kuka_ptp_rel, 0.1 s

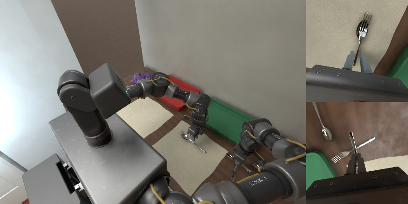R joints 90 29 -117 86 -63 2 57, 558 -265 902, 0 1 -100, -100 -1 0, 5. L joints 83 -7 -109 64 -72 5 72, 525 -10 891, -6 0 -100, 100 0 -6, 20. Torso joints 823. Base. Camera 8 -310 1755, 45 58 -68, 73 -67 -9

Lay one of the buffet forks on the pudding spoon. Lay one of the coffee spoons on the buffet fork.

R: GRIP(4.7)
L: PTP_REL {A1 0.20, A2 -0.05, A3 -0.40, A4 0.10, A5 0.32, A6 0.33, A7 0.19}
